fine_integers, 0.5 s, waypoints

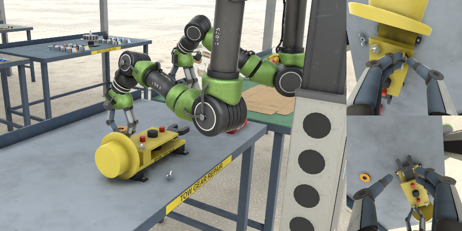R 416 -143 209, 0 0 -100, -97 26 0, 47, tips 0 -33 145, 12 32 147, -12 32 147. L 457 137 116, -11 -1 -99, 98 15 -11, 8, tips 0 14 146, 12 -12 147, -12 -12 147. Base. Camera -292 1001 565, 52 -79 -32, -84 -55 2
41553,-14280,20945,19101,-24939,-23,4723,0,-3277,14521,1152,3157,14664,-1152,3156,14664,45681,13714,11578,-19915,-23298,1242,823,0,1359,14603,1151,-1195,14743,-1152,-1152,14713,0,0,0

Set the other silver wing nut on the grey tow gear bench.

41535,-14243,20958,19119,-24964,-39,4781,0,-3274,14516,1151,3193,14670,-1151,3193,14670,45700,13725,12619,-19914,-23298,1243,0,0,447,14284,1152,-557,14438,-1152,-619,14435,-15,-15,0
